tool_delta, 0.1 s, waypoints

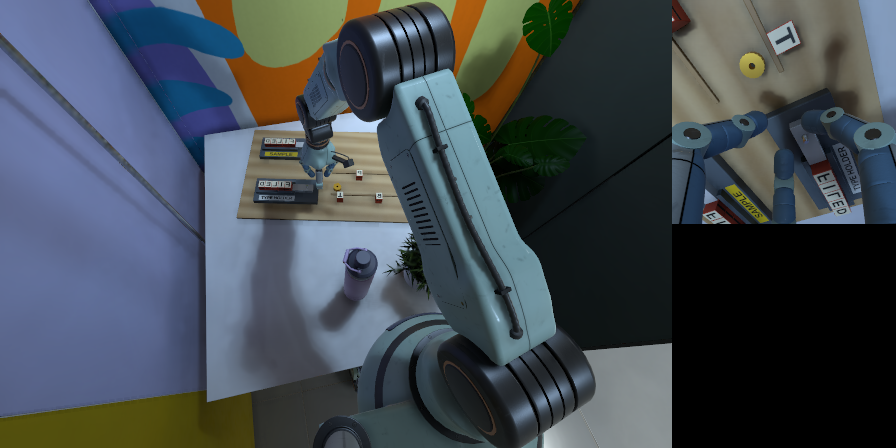R -49 713 519, -2 100 0, -84 -2 -54, 33, tips 0 -24 146, 21 12 146, -21 12 146. Base. Head -12 63. Camera 1545, 0 89 45, 100 0 0

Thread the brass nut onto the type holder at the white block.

R512467499501502425501t500500500i499500500m500500500 B500500500 E500497
